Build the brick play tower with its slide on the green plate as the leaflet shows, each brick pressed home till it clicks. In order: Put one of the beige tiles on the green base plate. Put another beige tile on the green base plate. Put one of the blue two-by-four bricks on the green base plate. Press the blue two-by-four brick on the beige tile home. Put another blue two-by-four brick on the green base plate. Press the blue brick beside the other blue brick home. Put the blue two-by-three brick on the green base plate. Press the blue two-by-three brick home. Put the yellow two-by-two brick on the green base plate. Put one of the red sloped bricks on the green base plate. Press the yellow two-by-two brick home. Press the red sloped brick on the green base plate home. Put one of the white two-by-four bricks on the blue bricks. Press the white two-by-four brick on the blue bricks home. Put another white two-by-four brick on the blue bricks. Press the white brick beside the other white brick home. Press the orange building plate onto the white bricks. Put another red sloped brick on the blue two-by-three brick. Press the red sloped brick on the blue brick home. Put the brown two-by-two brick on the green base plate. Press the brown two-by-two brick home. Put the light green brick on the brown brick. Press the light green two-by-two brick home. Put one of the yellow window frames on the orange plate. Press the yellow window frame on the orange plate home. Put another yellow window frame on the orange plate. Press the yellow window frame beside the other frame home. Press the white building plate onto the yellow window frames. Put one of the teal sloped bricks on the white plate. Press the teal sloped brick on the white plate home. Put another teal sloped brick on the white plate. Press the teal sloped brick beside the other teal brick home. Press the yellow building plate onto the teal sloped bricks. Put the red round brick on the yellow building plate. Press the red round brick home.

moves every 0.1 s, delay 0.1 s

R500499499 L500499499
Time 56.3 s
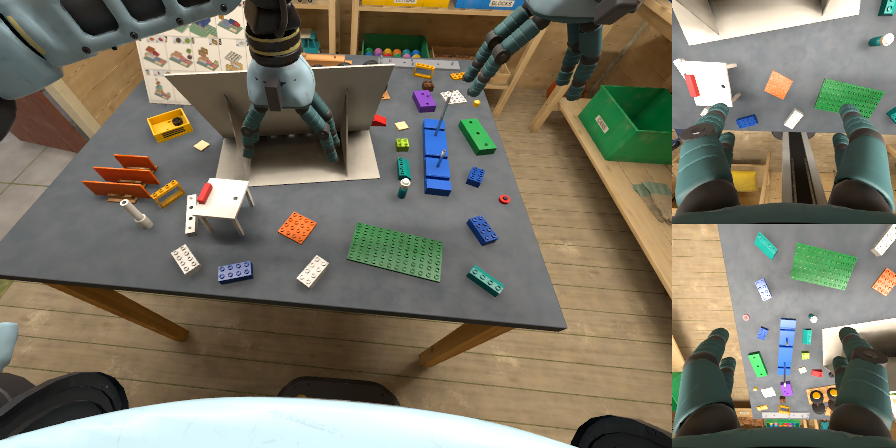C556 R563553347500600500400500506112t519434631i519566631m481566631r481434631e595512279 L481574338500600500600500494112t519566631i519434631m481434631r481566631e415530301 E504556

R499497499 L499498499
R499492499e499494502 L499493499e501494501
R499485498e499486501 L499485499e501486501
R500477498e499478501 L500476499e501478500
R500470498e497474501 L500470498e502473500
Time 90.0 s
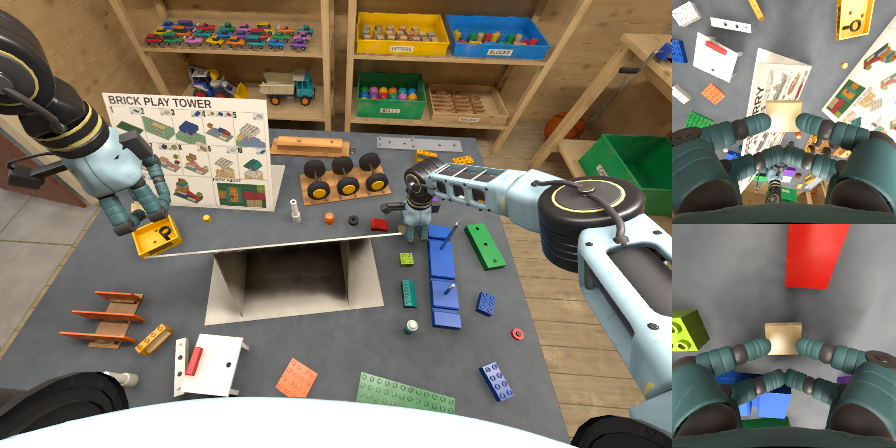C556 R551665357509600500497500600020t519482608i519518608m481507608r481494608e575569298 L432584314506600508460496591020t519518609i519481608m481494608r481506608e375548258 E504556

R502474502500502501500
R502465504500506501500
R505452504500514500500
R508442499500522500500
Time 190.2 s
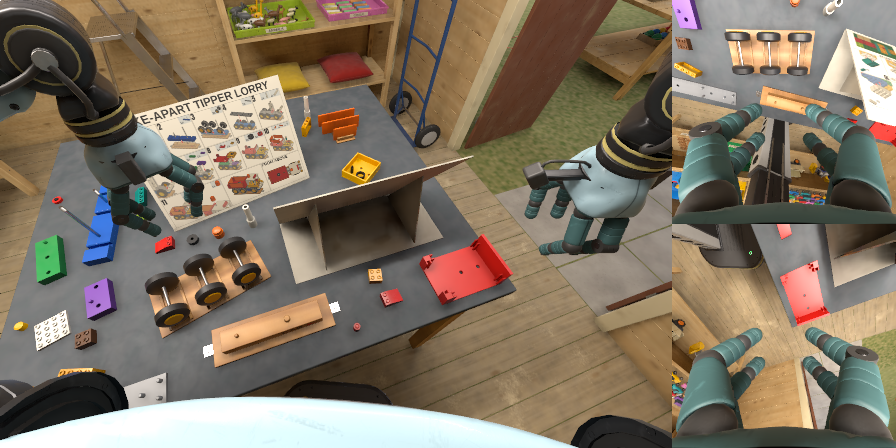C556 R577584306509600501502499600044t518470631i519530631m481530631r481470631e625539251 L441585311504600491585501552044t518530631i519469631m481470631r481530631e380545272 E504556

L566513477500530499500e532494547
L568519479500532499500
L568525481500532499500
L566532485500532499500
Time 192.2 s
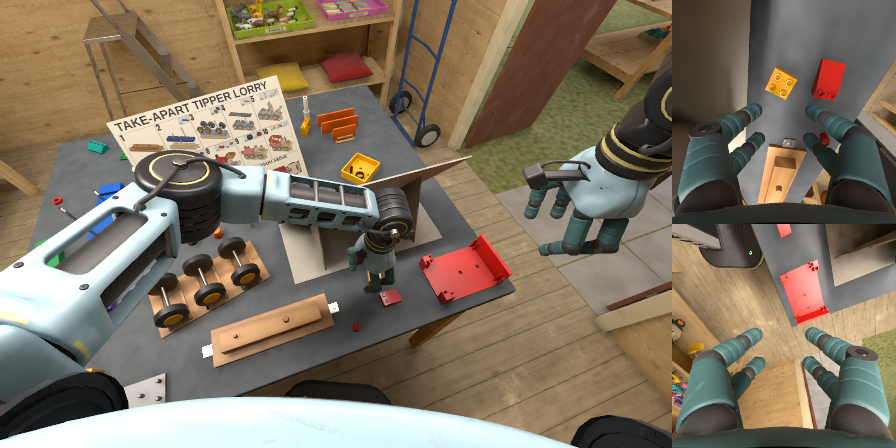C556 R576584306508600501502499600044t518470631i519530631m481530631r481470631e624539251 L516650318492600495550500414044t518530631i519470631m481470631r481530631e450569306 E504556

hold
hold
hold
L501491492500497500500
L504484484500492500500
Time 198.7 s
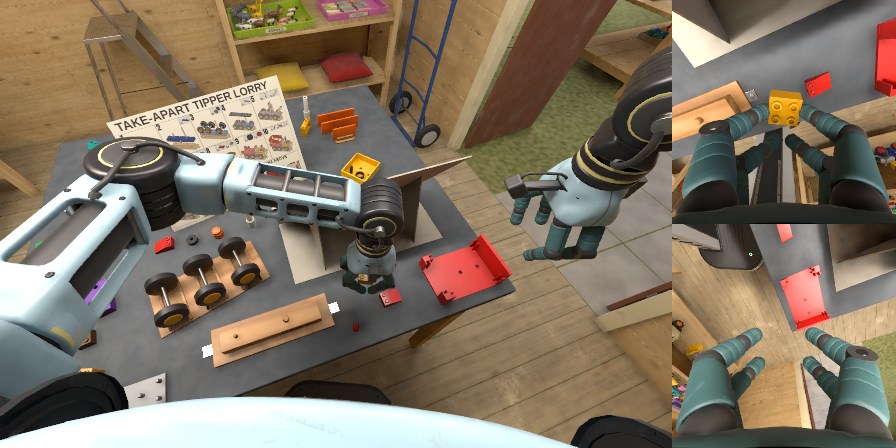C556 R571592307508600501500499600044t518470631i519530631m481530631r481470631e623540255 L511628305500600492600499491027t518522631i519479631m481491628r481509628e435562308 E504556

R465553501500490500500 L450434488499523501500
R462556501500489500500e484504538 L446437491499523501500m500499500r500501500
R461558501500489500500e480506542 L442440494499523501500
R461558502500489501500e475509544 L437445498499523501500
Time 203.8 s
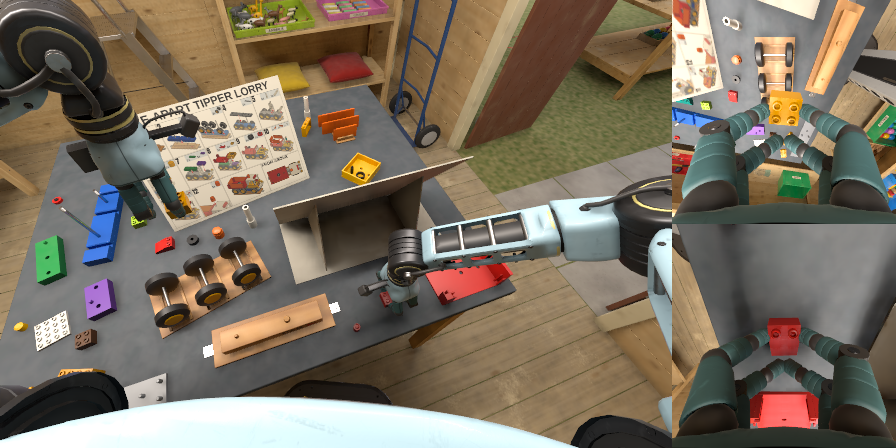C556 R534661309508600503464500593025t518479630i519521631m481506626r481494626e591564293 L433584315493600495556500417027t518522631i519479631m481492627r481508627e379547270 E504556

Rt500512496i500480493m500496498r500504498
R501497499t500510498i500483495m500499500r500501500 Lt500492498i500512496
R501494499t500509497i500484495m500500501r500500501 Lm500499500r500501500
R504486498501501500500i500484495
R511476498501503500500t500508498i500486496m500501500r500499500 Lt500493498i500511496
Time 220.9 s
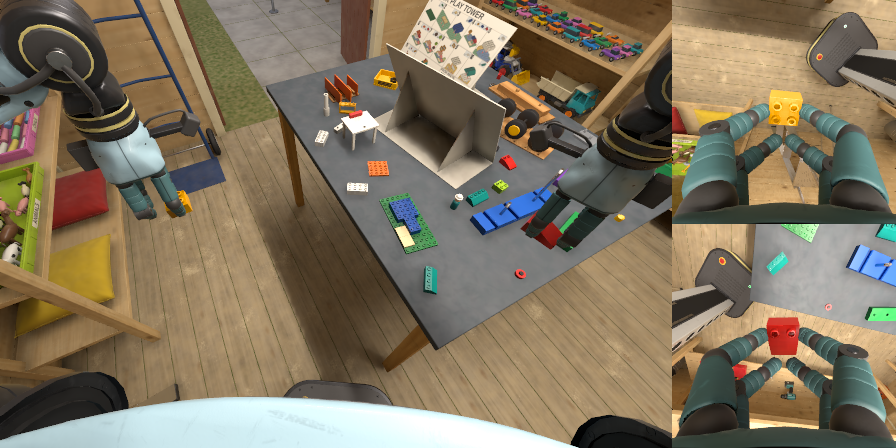C556 R577583306505600494575500567027t518478631i519521631m481510629r481489629e623540252 L433584315493600495556500417027t518522631i519479631m481491628r481509628e378546278 E504556

Rt500505498i499492497m500502500r500498500 B552552414
Ri499492498m500502501r500498501 B552552414
Rt500506498i498490497m500501500r500499500 B552551415
Rt500509498i498486496m500496499r500504499 B552550416
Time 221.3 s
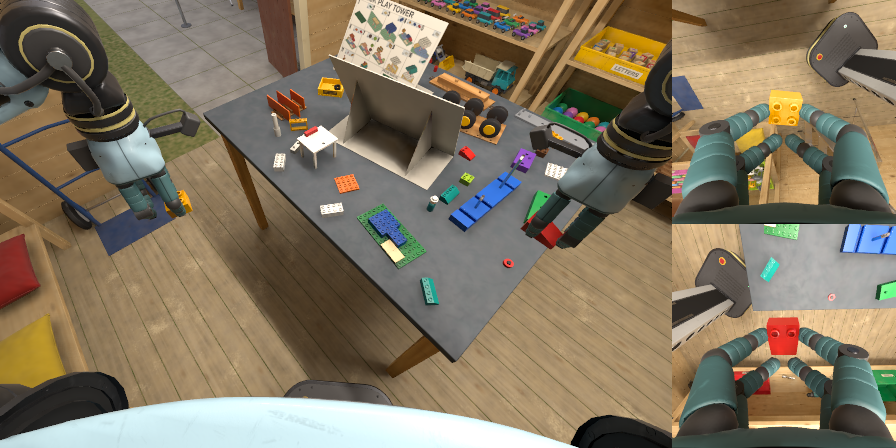C556 R577583306505600494575500567027t518478631i519521631m481512629r481487629e623540252 L433584315493600495556500417027t518522631i519479631m481491628r481509628e379546277 E504556

Rt500512497i498482494m500491497r500509497 B551550417
Ri498481493m500491496r500509496 B549549419
Ri498482494m500495498r500505498 B547547422
Rt500509498i498485495m500501500r500499500 B545546425
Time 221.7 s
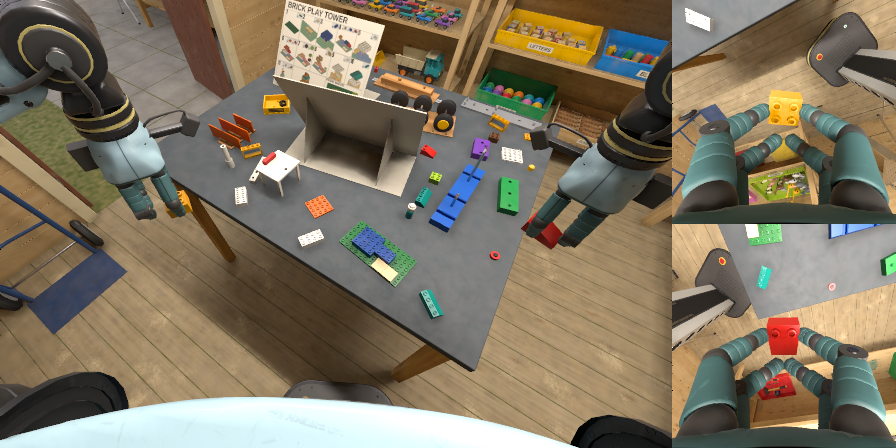C556 R577583306505600494575500567026t518478631i519521631m481506627r481493627e623540252 L433584315493600495556500417027t518522631i519479631m481491628r481509628e379546276 E504556

Rt500507498i498488496m500503501r500497501 B543544428
Rt500506499i498489497m500505502r500496502 B541542432
Rt500505499i498491498m500505502r500495502 B538539436
Ri498491497 B535536440
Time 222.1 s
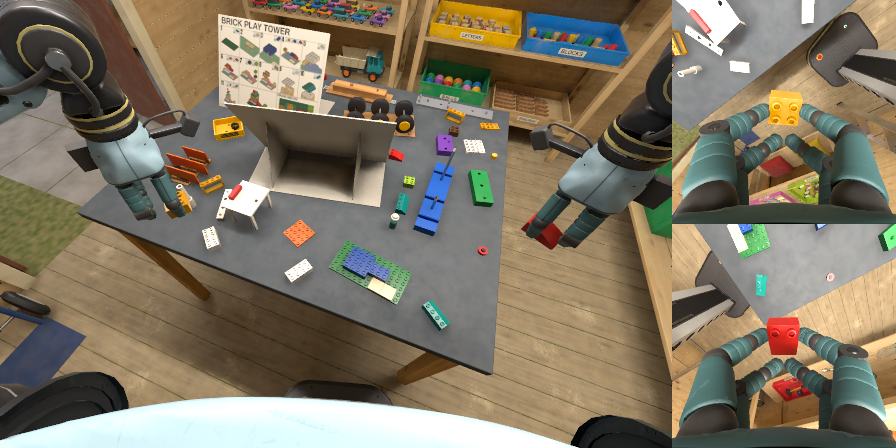C556 R577583306505600494575500567027t518478631i519521631m481510628r481490628e624540252 L433584315493600495556500417027t518522631i519479631m481491628r481509628e379546275 E504556

Ri498491498 B532533445
Ri499492497m500502500r500498500 B529531451
Ri498491497m500501500r500499500 B526528456
Ri498491497 B523524462
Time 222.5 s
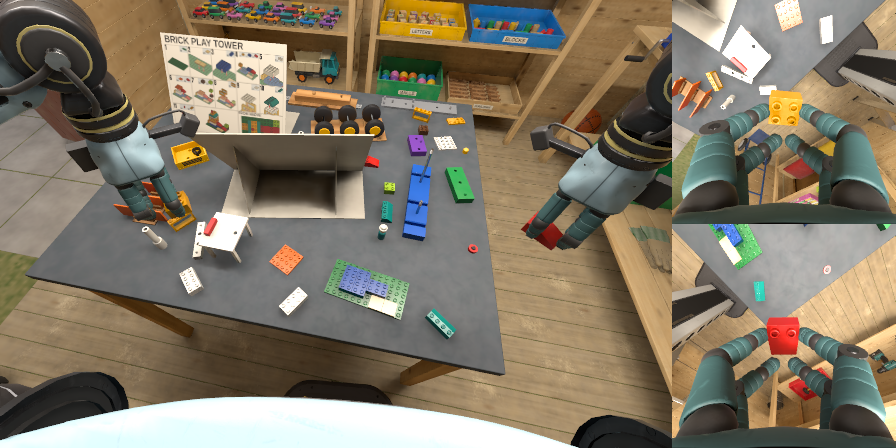C556 R577583306505600494575500567027t518478631i519521631m481513629r481487629e624540252 L433584315493600495556500417027t518522631i519479631m481491628r481509628e379546273 E504556

Rt500507498i498488497m500497499r500503499 B519520468
Rt500509498i498487496m500495499r500505499 B515517474
Ri498486495m500495498r500505498 B511513480
Ri498487496m500497499r500503499 B508509486
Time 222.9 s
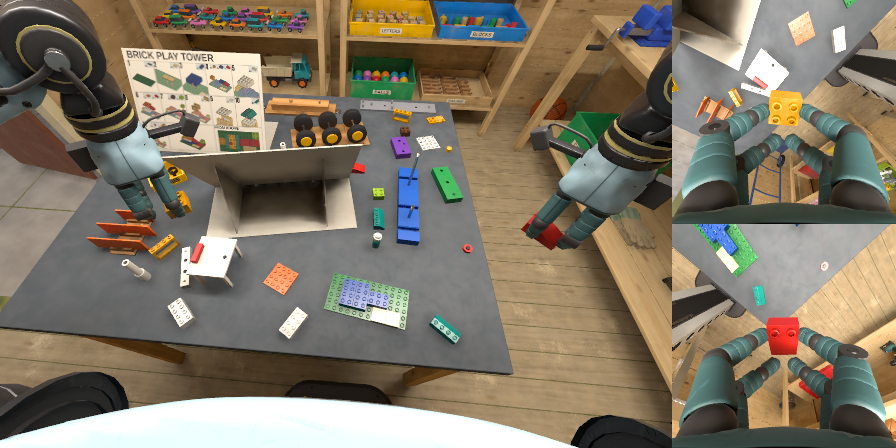C556 R577583306505600494575500567026t518478631i519521631m481510628r481490628e624540252 L433584315493600495556500417027t518522631i519479631m481491628r481509628e379546271 E504556

Rt500507498i498489496m500501500r500499500 B504504492
Rt501505499i498492498m500505502r500495502
Rt500504499i499493498m500506502r500494502
Ri499494499m500505502r500495502
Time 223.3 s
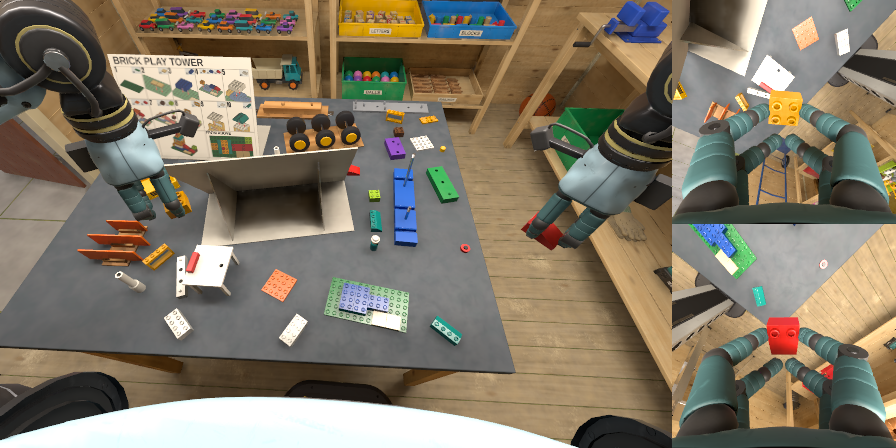C556 R577583306505600494575500567027t519478632i519521631m481511629r481489629e625540252 L433583315493600495556500417027t518522631i519479631m481491628r481509628e379546270 E504556

Ri499494499
Rt500505498i499492498m500501500r500499500
Rt500506498i499490497m500499499r500501499
Ri499490497m500498499r500502499
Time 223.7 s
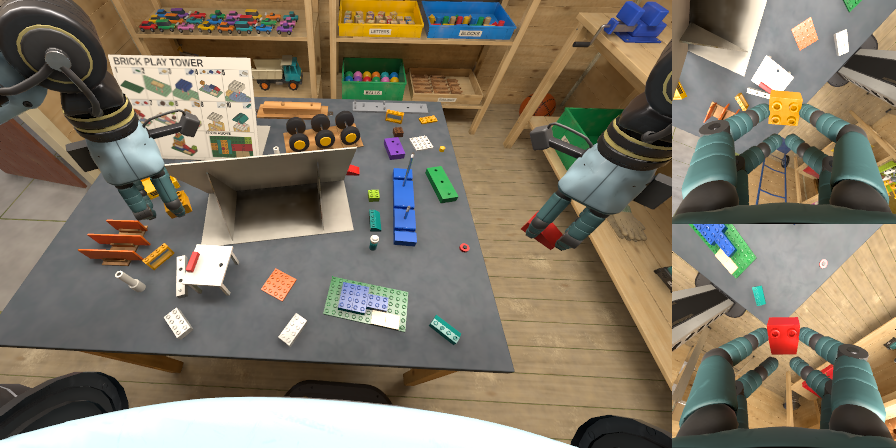C556 R577583306505600494575500567027t518478631i519522631m481514630r481486630e624540253 L433583315493600495556500417027t518522631i519479631m481491628r481509628e379546270 E504556

Rt500507498i499487496m500495498r500505498
Rt500509497i499484494m500493497r500507497
Rt500510497i499483494m500493497r500507497
Ri499484495m500496499r500504499
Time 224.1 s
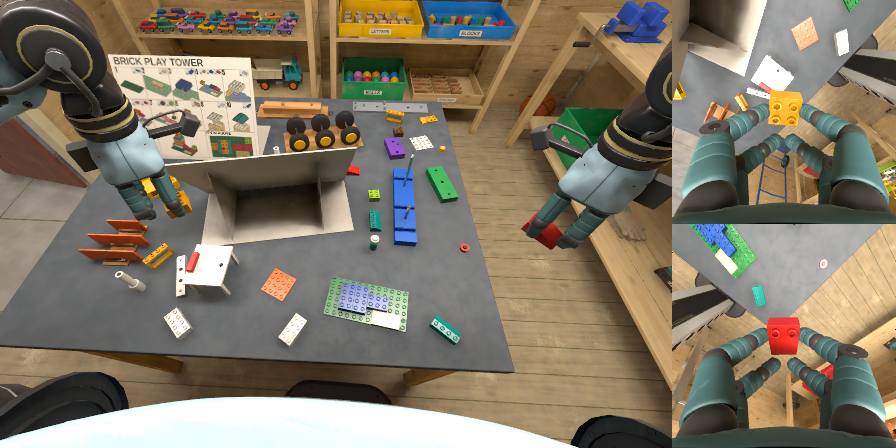C556 R577583306505600494575500567026t518478631i519521631m481509627r481491627e624540253 L433583315493600495556500417027t518522631i519479631m481491628r481509628e379546271 E504556

Rt500509498i499485495m500499500r500501500
Rt500508498i499486496m500501501r500499501
Ri499487496 L505505498500501500500
Rt500507498i499488496m500502501r500498501 L515516497500502500500
Ri499489497m500503501r500497501 L526529496500505500500
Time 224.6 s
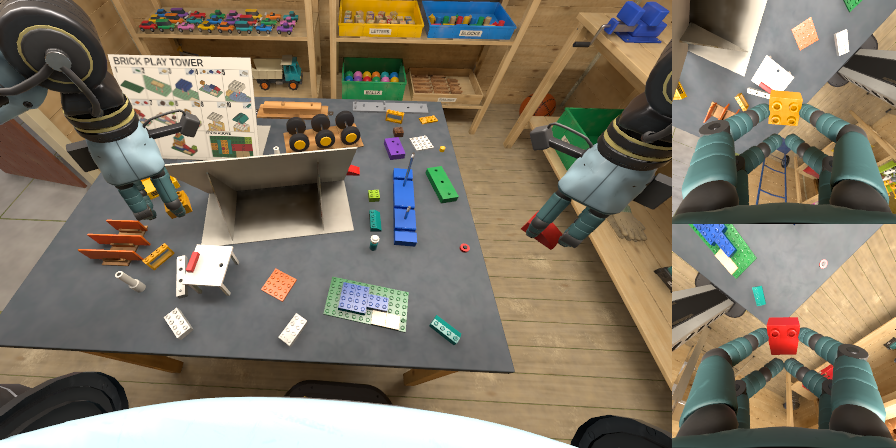C556 R577583306505600494575500567026t518478631i519521631m481508627r481492628e624540253 L434584315493600495555500417027t518522631i519479631m481491628r481509628e380546272 E504556

Rt500506498i499490497m500504501r500496501 L536539496500510500500
Rt500506499i499490497 L544547495500515500500
Ri499490497 L549553494500518499500
Rt500508498i499487496m500498499r500502499 L552557492500519499500
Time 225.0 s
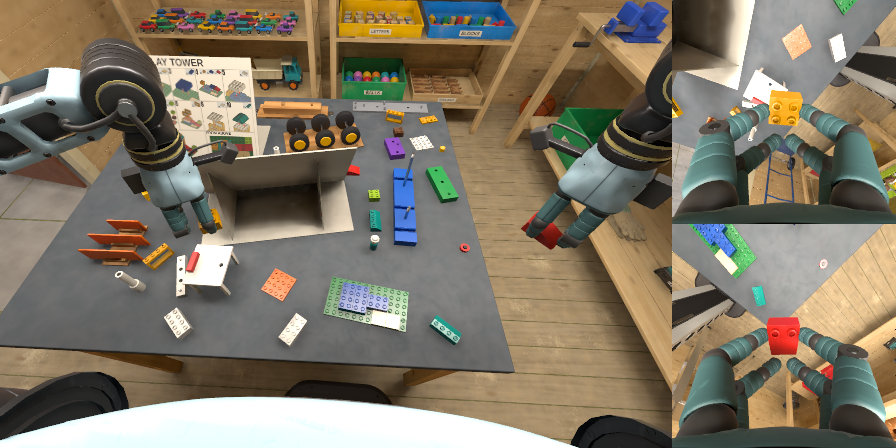C556 R577583306505600494575500567027t518478631i519521631m481511628r481488628e624540253 L446598314491600495545500411027t518522631i519479631m481491628r481509628e385550281 E504556

Rt500509497i499486495m500496499r500504499 L554559492501520499500e534522537
Ri499486495m500497499r500503499 L555560492501520499500e538525536
Rt500508498i499487496 L555560493501520499500e543526534
Rt500507498i499488496m500501500r500499500 L554560493500520499500
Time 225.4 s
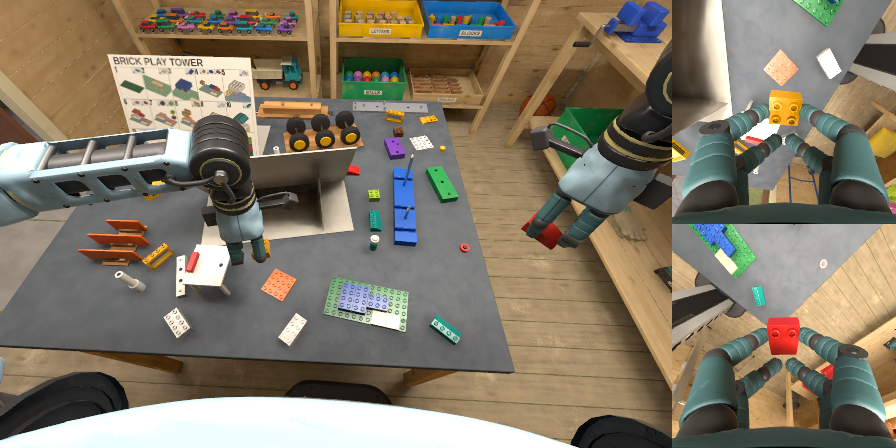C556 R577583306505600494575500567026t518478631i519521631m481509628r481491628e624540253 L464618313490599497524500403027t518522631i519479631m481491628r481509628e398559294 E504556

Ri499488496 L554559493500521499500
Ri499489497m500502501r500498501 L552557492500520498500
Ri499488496 L548552493501518498500
Ri499487496m500499500r500501500 L541545494501514498500
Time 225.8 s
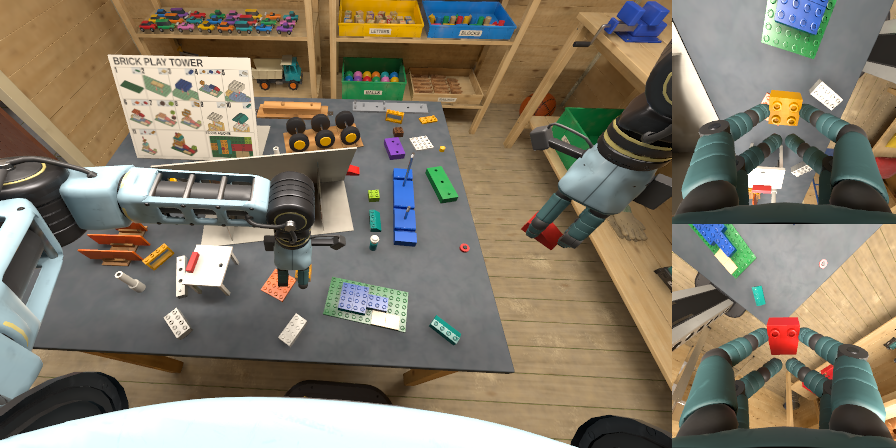C556 R577583306505600494575500567027t518478631i519521631m481510628r481490628e624540253 L481638311490599498501498400027t518522631i519479631m481491628r481509628e415569302 E504556

Ri499487496 L533537495501510499500
Ri499487496m500499500r500501500 L523526497501506499500
Ri499488496 L512514498
Ri499488496m500501500r500499500
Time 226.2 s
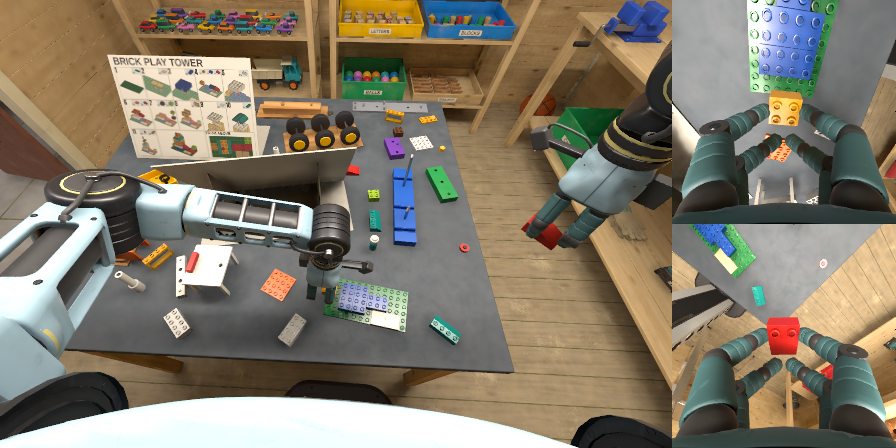C556 R577583306505600494575500567026t518478631i519521631m481509628r481491628e624540253 L492650310490600500490499401027t518522631i519479631m481491628r481509628e425574303 E504556

Rt500507498i499489496
Rt500506498i499489496m500502500r500498500
Ri499489497
Rt500507498i499488496m500499500r500501500
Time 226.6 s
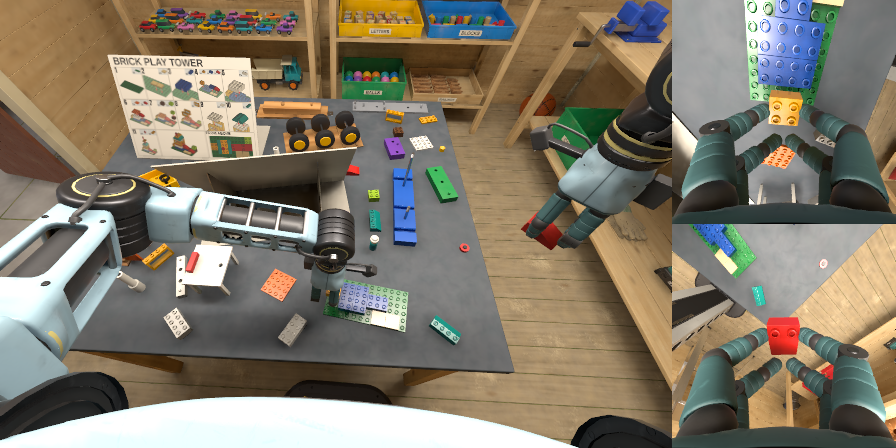C556 R577583306505600494575500567027t518478631i519521631m481511628r481489628e624540253 L493651310491600500489499401027t518522631i519479631m481491628r481509628e425574303 E504556

Rt500510497i499484494m500495498r500505498
Rt500512497i499481493m500492497r500508497 L498500500
Ri499481493
Ri499482494m500497499r500503499
Rt500510497i499484495m500499500r500501500
